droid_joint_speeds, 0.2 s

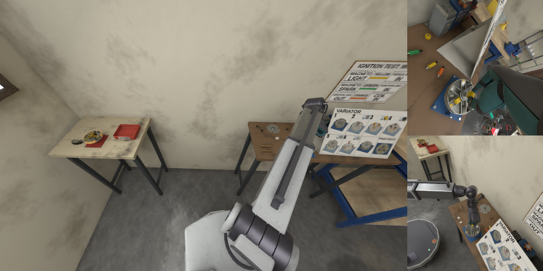R joints 46 95 202 -31 -87 57, 475 -567 128, -14 16 -98, -30 -95 -11, 0, tips 15 36 122, 16 61 122, 7 33 76, -8 29 69, -17 31 61. Torso joints 643. Base. Camera 31 158 760, 65 -9 -75, -14 -99 0

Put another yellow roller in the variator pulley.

[0.23, -0.15, -0.037, 0.13, 0.07, -0.61, 1.00, 0.000, 0.000, 0.000, 0.000, 0.000, 0.000, 0.000, 0.000, 0.000, 0.000, 0.000, 0.000, 0.000, 0.000, 0.000, 0.000, 0.000, 0.000, 0.00]
